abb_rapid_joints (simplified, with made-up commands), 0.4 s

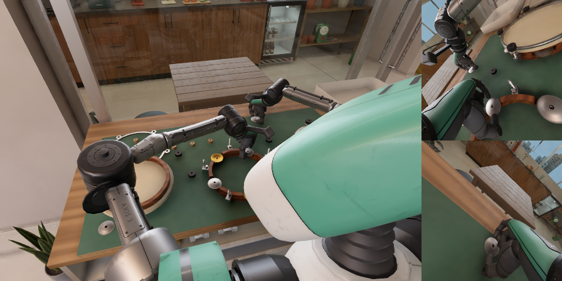R joints 110 25 -94 52 76 -55 29, 803 -169 5, -1 0 -100, 100 8 -1, 22, tips 17 21 106, 17 74 107, 6 43 74, -10 40 66, -21 39 59. L joints 117 28 -97 98 80 -52 34, 593 -53 29, -4 -3 -100, -73 68 1, 24, tips 17 -19 107, 17 -72 108, 6 -45 63, -10 -43 56, -22 -42 51. Torso joints 114. Base. Camera 53 202 569, 75 -17 -64, -23 -97 -1
T_ROB_R: MoveAbsJ [110.2,24.6,-94.2,52.2,76.2,-54.7,28.8], v10, fine, tool0;
T_ROB_R: g_MoveTo 22.4;
T_ROB_R: Set_thumb [16.6,21.3,106.1];
T_ROB_R: Set_index [16.8,73.9,107.3];
T_ROB_R: Set_middle [6.3,43.4,74.0];
T_ROB_R: Set_ring [-9.8,40.3,65.9];
T_ROB_R: Set_little [-21.4,39.3,59.3];
T_ROB_L: MoveAbsJ [117.3,27.7,-97.4,97.6,79.6,-52.1,33.6], v10, fine, tool0;
T_ROB_L: g_MoveTo 24.4;
T_ROB_L: Set_thumb [16.7,-19.4,107.0];
T_ROB_L: Set_index [16.7,-72.2,107.9];
T_ROB_L: Set_middle [6.1,-45.3,62.6];
T_ROB_L: Set_ring [-10.4,-42.6,56.3];
T_ROB_L: Set_little [-22.3,-41.7,51.1];
Set_torso [113.7];
Set_base [0.0,0.0,0.0];

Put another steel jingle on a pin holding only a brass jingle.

T_ROB_R: MoveAbsJ [110.2,24.6,-94.3,52.2,76.2,-54.8,28.8], v10, fine, tool0;
T_ROB_R: g_MoveTo 20.2;
T_ROB_R: Set_thumb [16.3,21.5,105.4];
T_ROB_R: Set_index [16.5,70.4,106.4];
T_ROB_R: Set_middle [6.3,43.4,71.0];
T_ROB_R: Set_ring [-9.8,40.3,63.0];
T_ROB_R: Set_little [-21.4,39.3,57.3];
T_ROB_L: MoveAbsJ [124.3,29.4,-95.9,100.9,81.0,-59.0,42.9], v150, fine, tool0;
T_ROB_L: g_MoveTo 32.2;
T_ROB_L: Set_thumb [15.7,-14.4,108.0];
T_ROB_L: Set_index [15.5,-78.8,108.0];
T_ROB_L: Set_middle [6.1,-44.3,71.9];
T_ROB_L: Set_ring [-10.3,-40.2,64.1];
T_ROB_L: Set_little [-21.5,-39.6,58.2];
Set_base [0.0,0.1,0.0];
